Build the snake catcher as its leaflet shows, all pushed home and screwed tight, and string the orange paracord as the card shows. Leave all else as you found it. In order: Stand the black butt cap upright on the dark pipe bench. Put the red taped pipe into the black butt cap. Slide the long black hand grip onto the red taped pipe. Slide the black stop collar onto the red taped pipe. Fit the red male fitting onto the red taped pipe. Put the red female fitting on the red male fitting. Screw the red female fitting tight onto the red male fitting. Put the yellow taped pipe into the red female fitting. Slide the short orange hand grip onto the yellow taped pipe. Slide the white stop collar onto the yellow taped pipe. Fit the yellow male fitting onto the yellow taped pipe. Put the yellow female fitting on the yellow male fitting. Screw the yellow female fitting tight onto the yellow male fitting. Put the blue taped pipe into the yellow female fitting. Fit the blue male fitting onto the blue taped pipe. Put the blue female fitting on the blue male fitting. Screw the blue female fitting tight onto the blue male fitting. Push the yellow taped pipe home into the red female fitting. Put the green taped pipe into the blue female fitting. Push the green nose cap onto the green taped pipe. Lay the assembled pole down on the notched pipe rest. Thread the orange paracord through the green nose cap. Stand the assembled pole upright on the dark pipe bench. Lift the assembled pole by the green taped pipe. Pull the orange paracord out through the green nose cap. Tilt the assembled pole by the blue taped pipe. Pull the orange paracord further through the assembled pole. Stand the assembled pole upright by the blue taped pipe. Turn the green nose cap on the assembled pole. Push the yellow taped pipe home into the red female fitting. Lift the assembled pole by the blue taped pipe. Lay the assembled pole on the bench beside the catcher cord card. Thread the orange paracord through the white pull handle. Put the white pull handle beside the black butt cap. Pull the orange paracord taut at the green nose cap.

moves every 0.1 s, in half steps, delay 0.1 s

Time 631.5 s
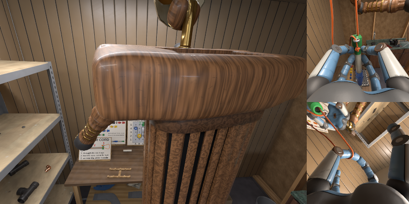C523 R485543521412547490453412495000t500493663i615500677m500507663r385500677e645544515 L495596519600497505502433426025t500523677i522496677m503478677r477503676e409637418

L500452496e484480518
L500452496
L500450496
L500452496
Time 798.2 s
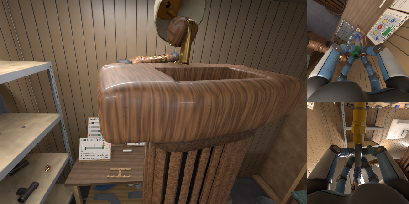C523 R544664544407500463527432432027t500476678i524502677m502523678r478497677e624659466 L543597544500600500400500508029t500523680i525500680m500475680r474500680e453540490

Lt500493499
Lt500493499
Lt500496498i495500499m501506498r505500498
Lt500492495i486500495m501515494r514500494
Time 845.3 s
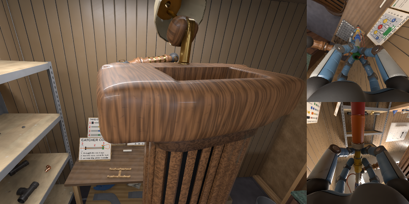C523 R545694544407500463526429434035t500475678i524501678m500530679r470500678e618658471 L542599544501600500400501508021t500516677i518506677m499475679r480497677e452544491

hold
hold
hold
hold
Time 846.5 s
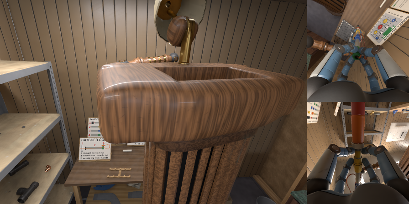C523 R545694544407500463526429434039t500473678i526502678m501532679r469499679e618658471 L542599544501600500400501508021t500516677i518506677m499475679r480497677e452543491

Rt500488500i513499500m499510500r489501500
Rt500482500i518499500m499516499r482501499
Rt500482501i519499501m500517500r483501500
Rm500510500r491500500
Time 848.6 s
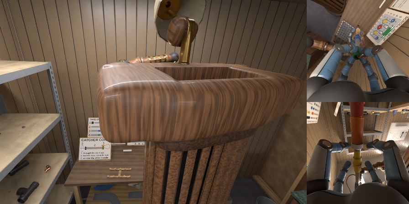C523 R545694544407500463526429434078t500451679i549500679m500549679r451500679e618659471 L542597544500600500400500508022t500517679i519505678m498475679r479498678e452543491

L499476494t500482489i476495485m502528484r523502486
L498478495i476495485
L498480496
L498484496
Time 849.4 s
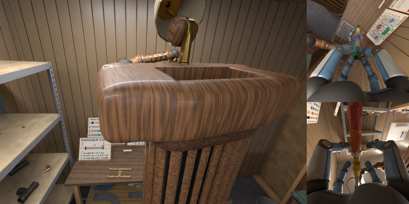C523 R545694544407500463526429434078t500451679i549500679m500549679r451500679e618658471 L542591544500600500400500508022t500517678i519505678m498475679r479498677e453540490

hold
hold
hold
hold
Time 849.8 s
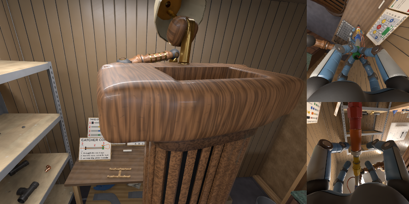C523 R545694544407500463526429434078t500451679i549500679m500549679r451500679e618659471 L542591544500600500400500508022t500517678i519505678m498475679r479498677e453540490

hold
hold
hold
hold
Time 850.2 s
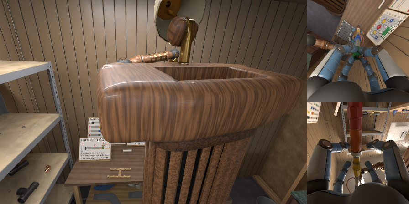C523 R545694544407500463526429434078t500451679i549500679m500549679r451500679e618659471 L542591544500600500400500508022t500517678i519505678m498475679r479498677e453540490

hold
hold
hold
hold
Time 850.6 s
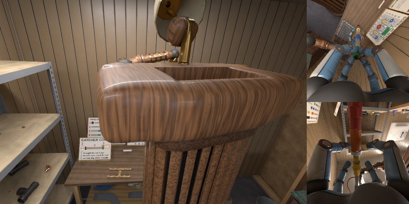C523 R545694544407500463526429434078t500451679i549500679m500549679r451500679e618659471 L542591544500600500400500508022t500517678i519505678m498475679r479498677e453540490

hold
hold
hold
L498494495500498500500e509494500
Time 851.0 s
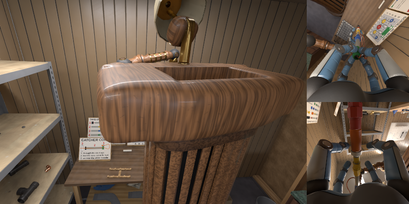C523 R545694544407500463526429434078t500451679i549500679m500549679r451500679e618659471 L542591544500600500400500508022t500517678i519505678m498475679r479498677e453540490

L498494495500494500500
L496496495500488500500
R498496495 L495498494500484500500
L495496494500478500500
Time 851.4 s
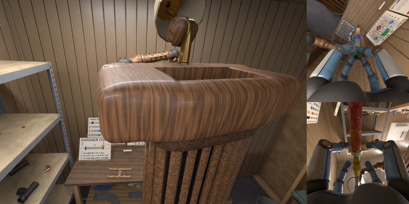C523 R545694544407500463526429434078t500451679i549500679m500549679r451500679e618659471 L542591544500600500400500503022t500517678i519505678m498475679r479498677e453539490

R496494495 L497494493500472500500
R496494495 L497496493500468500500e507496501
R495494494 L497496493500462500500e504496500
R495494494 L495496494500456500500e504496500
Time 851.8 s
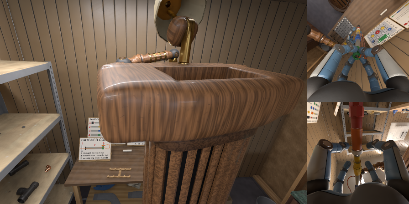C523 R544693544407500463526429434078t500451679i549500679m500549679r451500679e618659471 L541591543500600500401500483022t500517678i519505678m498475679r479498677e453538490

R495494494 L494496492500450500500e502494499
R495492494 L494496492500446500500e502494499
R493492494 L495496494500444500500e504494498
R493492494 L495496494500444500500e504494498
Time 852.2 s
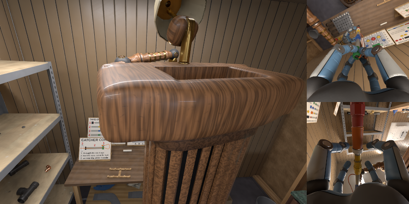C523 R543692544407500463526429434078t500451679i549500679m500549679r451500679e618659470 L541591543500600500415500447022t500517678i519505678m498475679r479498677e452537489

R495492494 L494494492501444502500e504494498
R495492494 L494494492501444502500e504492498
R493494494 L497496493500444500500e501494497
R493494494 L497496493502442499500e502496499
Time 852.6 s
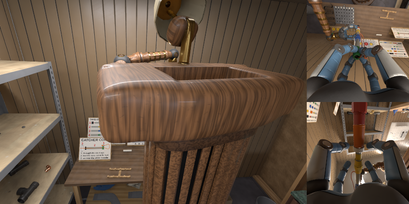C523 R542691543407500463526429434078t500451679i549500679m500549679r451500679e618660469 L540591542499600500450499413022t500517678i519505678m498475679r479498677e451534488

R495492494 L494496492500442500500e501492497
R495492494 L493496494500444500500
R495492494 L495494494500444500500
R495492494 L495496494500444500500
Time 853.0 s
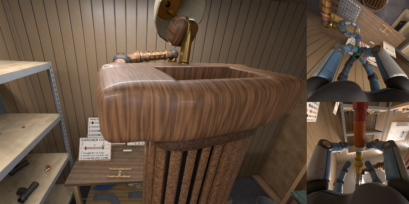C523 R541690543407500463526429434078t500451679i549500679m500549679r451500679e618660468 L539591541499600500493500400022t500517678i519505678m498475679r479498677e450532488

R495492494 L495496494500444500500e504492498
R493492494 L495496494500442500500e503488497
R493494494 L495494494500442500500e505490498
R495494494 L496494495502446499500e506492499
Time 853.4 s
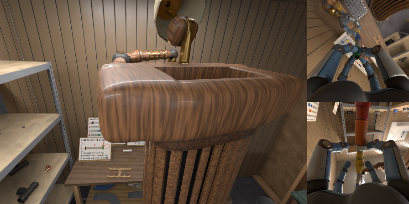C523 R540689542407500463526429434078t500451679i549500679m500549679r451500679e617660467 L538591541499600499531500405022t500517678i519505678m498475679r479498677e449530487

R496492495 L496496495502450499500
R496494495 L495496494500454500500
R495494494 L495496494500460500500
R496494495 L498496495500466500500e508492499
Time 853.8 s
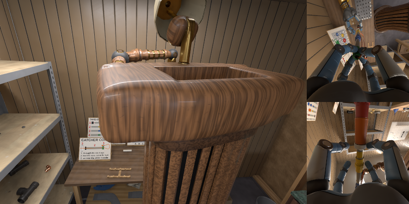C523 R539688542407500463526429434078t500451679i549500679m500549679r451500679e617661467 L538591541499600500566500425022t500517678i519505678m498475679r479498677e449528486

R496496495 L498496495500470500500
R496496495 L498494495500476500500
L496496495500484500500
R498496495 L496496495500490500500
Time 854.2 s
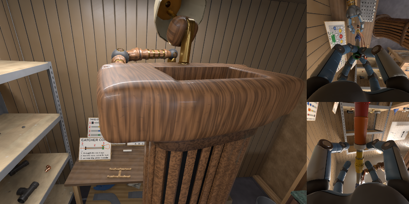C523 R539687542407500463526429434078t500451679i549500679m500549679r451500679e617661467 L538591541499600500582500442022t500517678i519505678m498475679r479498677e449526485

L498496495500492500500
hold
hold
hold
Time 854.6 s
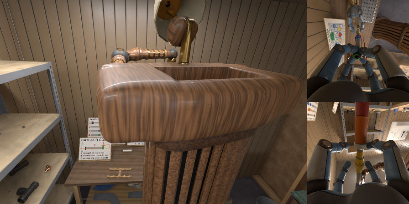C523 R538687542407500463526429434078t500451679i549500679m500549679r451500679e617661466 L537591541499600500585500447022t500517678i519505678m498475679r479498677e449526485

hold
hold
hold
hold
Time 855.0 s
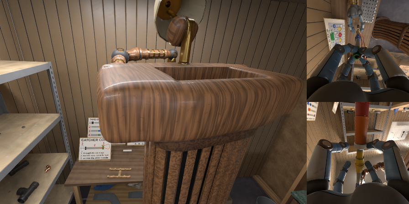C523 R538687542407500463526429434078t500451679i549500679m500549679r451500679e617661466 L537591541499600500585500447022t500517678i519505678m498475679r479498677e449526485

Rt500501500i498500500m500498500r502500500
Rt500505500i494500500m500494500r505500500
Rr505500500
Rt500505500i494500500m500494500r505500500 L498496495502500499500
R498496496500502500500t500505500i495500500m500495500r505500500
R500496496t500502500i496500499m500496499r504500499
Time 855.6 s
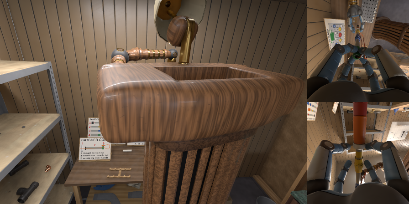C523 R538687542407500463526429434068t500456679i543500679m500544679r456500679e617661466 L537591541499600500585501447022t500517678i519505678m498475679r479498677e449526485

Rt500505498i491500497m500491497r508500497 L498496495501500502500
Rt500501500i498500500m500498500r501500500 L498496496503500501500
R499498498t500503499i495500499m500495499r504500499
Rt500505499i493500498m500493498r507500498
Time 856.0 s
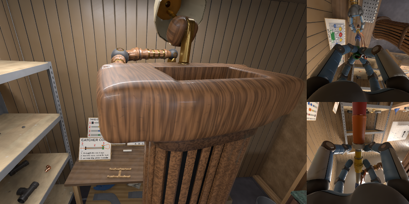C523 R539687542407500464525429434056t500461678i536500678m500537678r462500677e617662466 L537591541499600501585502447022t500516678i519505678m498475679r479498677e449525485

Rt500499501i503500501m500502501r499500501
hold
R499496494m500507502r494500502
Rm500503501r497500501
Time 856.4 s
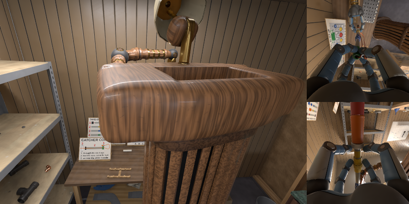C523 R539687542407500464525429434056t500461678i537500678m500537678r463500678e617661466 L537591541499600501585502447022t500517678i519505678m498475679r479498677e449525485

Ri501500500m500501500
R498498496
L498496495
hold
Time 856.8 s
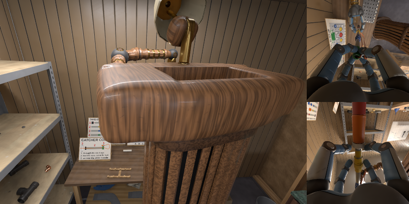C523 R539687542407500464525429434060t500460679i540500679m500540679r460500679e617661466 L537591541499600501585502447022t500516678i519505678m498475679r479498677e449525485

hold
hold
hold
hold
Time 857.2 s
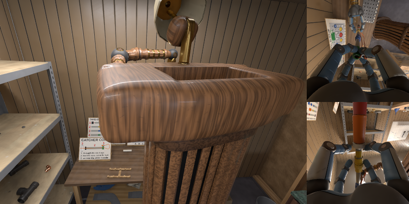C523 R539687542407500464525429434060t500460679i540500679m500539679r460500679e617661466 L537591541499600501585502447022t500516678i519505678m498475679r479498677e448525485

hold
hold
hold
hold
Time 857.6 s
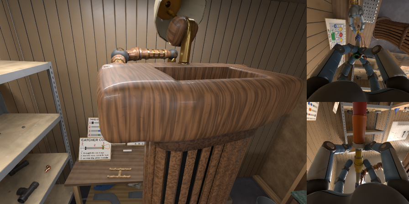C523 R539687542407500464525429434060t500460679i540500679m500539679r460500679e617661466 L537591541499600501585502447022t500516678i519505678m498475679r479498677e448525485

hold
hold
hold
hold
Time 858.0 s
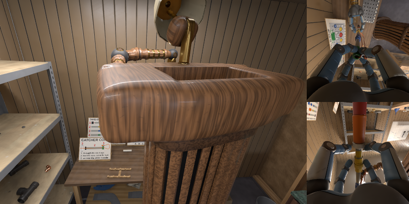C523 R539687542407500464525429434060t500460679i540500679m500539679r460500679e617661466 L537591541499600501585502447022t500516678i519505678m498475679r479498677e448525485

hold
hold
hold
hold
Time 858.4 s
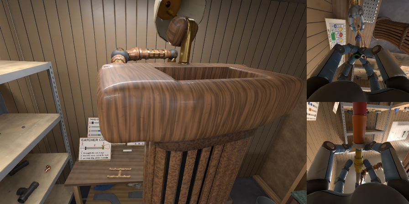C523 R539687542407500464525429434060t500460679i540500679m500539679r460500679e617661466 L537591541499600501585502447022t500516678i519505678m498475679r479498677e448525485

hold
Rt500501500i499500500m500499500r501500500
R499498494t500505500i495500500m500495500r505500500
R500498491
Rt500505500i495500500m500495500r505500500
R499498494t500505500i494500500m500495500r506500500
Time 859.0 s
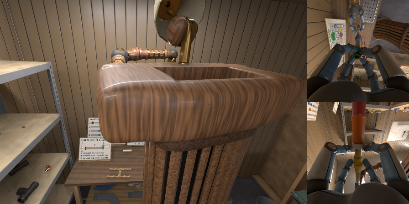C523 R539687542407500464525429434052t500465679i536500679m500536679r464500679e617662465 L537591541499600501585502447022t500516678i519505678m498475679r479498677e448525485

Rt500505500i495500500m500495500r505500500
Rt500505500i494500500m500498500r501500500
Rt500505500i494500500m499500499r500500499
Rt500505500i494500500m499500499
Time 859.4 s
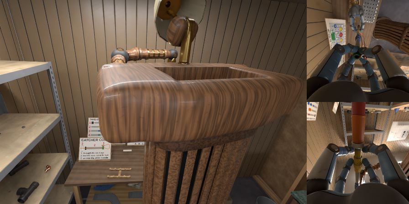C523 R539687541407500464525429434044t500470679i530500679m501533680r466500680e617662465 L537591541499600501585502447022t500516678i519505678m498475679r479498677e448525485

Rt500505499i494500499
Rt500501499i498500499m500498499r502500499
Rt500503498i494499497m500492497r507500497
Rt500507497i489499495m500487495r512500496
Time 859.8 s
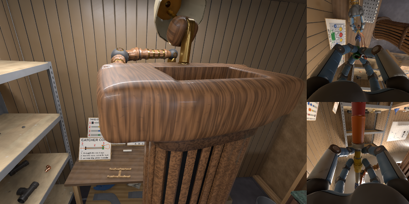C523 R539687541407500464525429434041t500473679i526501679m500534679r466500679e617662465 L537591541499600501585502447022t500516678i519505678m498475679r479498677e448525485

Rt500509496i487499493m499486494r514501494
Rm498490496r510502496
hold
Ri488497495
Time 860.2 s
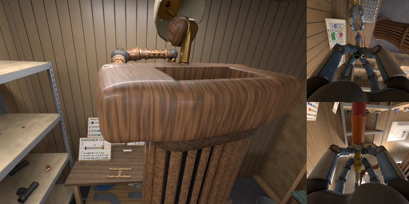C523 R539687541407500464525429434034t500475678i524502678m502529677r471499677e617662465 L537591541499600501585502447022t500516678i519505678m498475679r479498677e448525485

Ri489496495
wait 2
Ri488495494r508503497
hold
L498498495t500483490
Lt500490493i485496490m502520488r515502491
Lt500507498i503496497m502503495r498502497
L498496496t500516500i517496501m502489499r485502501
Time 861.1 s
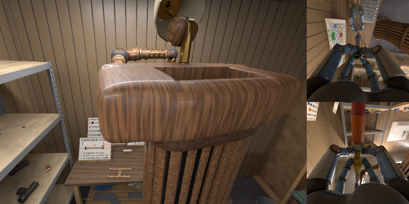C523 R539687541407500464525429434034t500475678i524501678m502529677r471499677e617662465 L537591541499600501585502447022t500517678i519505678m498475679r479498677e448525485

Rt500508496i488494494m496492497 Lt500520501i519496501m502486500r482501502
Lt500517502i518496502m501486502r483501503
Lt500508501i508498501m500493501r492500501
Li502499501m500498501r498500501
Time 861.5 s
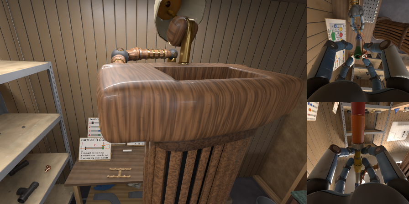C523 R539687541407500464525429434034t500475678i524501678m502529677r471498677e617662465 L537591541499600501585502447056t500538679i538500678m500463678r462500679e449525485

Lt500499500r501500500
hold
hold
Ri488493494m495493497r507504497
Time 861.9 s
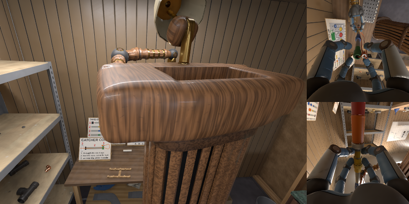C523 R539687541407500464525429434034t500475678i524501678m502528677r471498677e617662465 L537591541499600501585502447057t500538679i538500679m500462679r462500679e449525485

hold
hold
L498496495
L498492495
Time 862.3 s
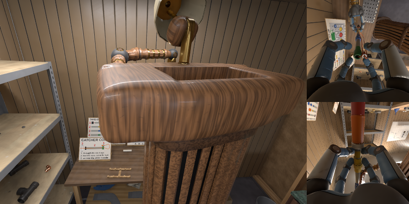C523 R539687541407500464525429434034t500475678i524500678m502528677r471498677e617662465 L537591541499600501585502447056t500538679i538500679m500462679r462500679e449525485

L498486495
R498500495 L498478495
R498504495 L498470496
R498510496 L500468496
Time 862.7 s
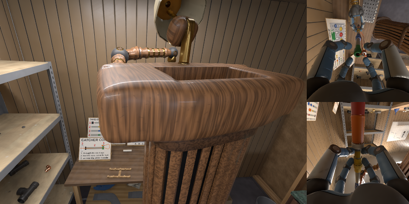C523 R539688541407500464525429434034t500475678i524500678m502528677r471498677e617662465 L537588541499600501585502447056t500538679i538500679m500462679r462500679e449524485

R498514496 L499468494e512486497
R498516496502500499500 L498474495
R498514496 L498482496
R498512496 L498490495
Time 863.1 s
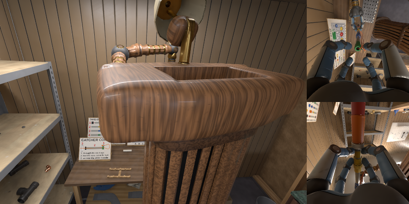C523 R539692541407500464525430434034t500475678i524500678m502528677r471498677e616661466 L537582541499600501585502447056t500538679i538500679m500462679r462500679e450521484

R498506495
R499502494
hold
hold
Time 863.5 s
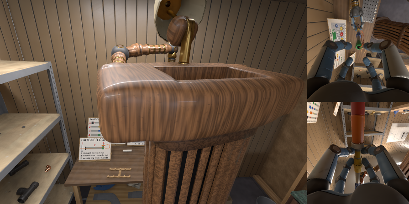C523 R539693541407500464525430433034t500475678i524500678m502528677r471498677e616661467 L537581541499600501585502447056t500538679i538500679m500462679r462500679e450520483

R498496496 L500498496
Rt501509495m494493497r507505497
hold
hold
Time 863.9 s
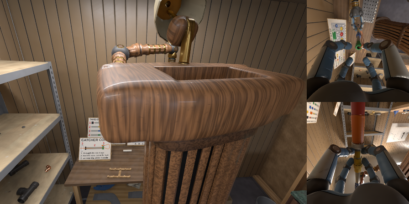C523 R539693541407500464525430433034t500475678i524500678m501529677r471499677e616661467 L537581541499600501585502447056t500538679i538500679m500462679r462500679e450520484

Rt501509495
Rt501509495
Rt501509496
L498498495
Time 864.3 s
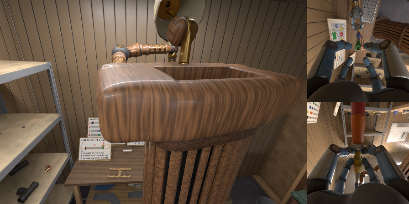C523 R539693541407500464525430433034t500475678i524500678m501529677r471498677e616661467 L537581541499600501585502447056t500538679i538500679m500462679r462500679e450521484

hold
Rt501509495m494494497
Rt501509495
Rt501509495r507506497
